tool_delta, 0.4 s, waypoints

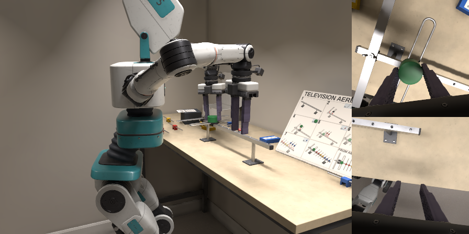R 218 273 1065, 0 100 0, 41 0 -91, 46. L 177 327 1498, 6 100 -4, 81 -7 -58, 54. Base. Camera 452, 0 21 98, 100 1 0

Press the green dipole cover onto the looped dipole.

R500499499500500500500 L502498504502501500489 B500500500
